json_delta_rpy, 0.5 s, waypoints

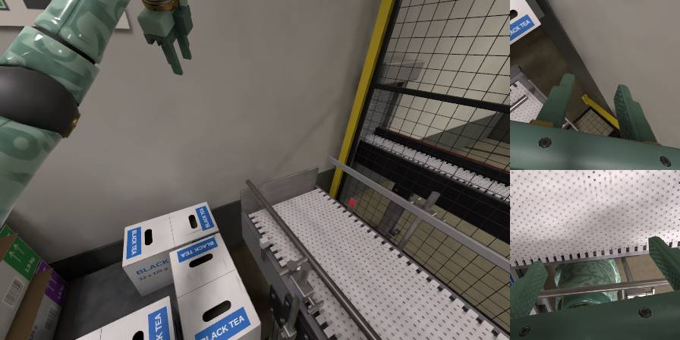R 273 -450 645, 0 1 -100, -65 -76 0, 110. L 715 350 858, 52 20 -83, 85 -1 53, 45. Base. Head 17 33. Camera 258 25 894, 80 25 -55, 29 -96 0

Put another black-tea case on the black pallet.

{"right": {"position": {"x": -0.1, "y": 0.6, "z": 0.4}, "rotation": {"roll": -0.1, "pitch": 0.0, "yaw": 0.0}}, "left": {"position": {"x": -0.1, "y": 0.9, "z": -0.2}, "rotation": {"roll": -0.1, "pitch": 0.0, "yaw": 0.0}}, "base": {"forward": -26.1, "left": 52.3, "turn_left": 8.4}, "head": {"pan": -0.1, "tilt": -0.2}}
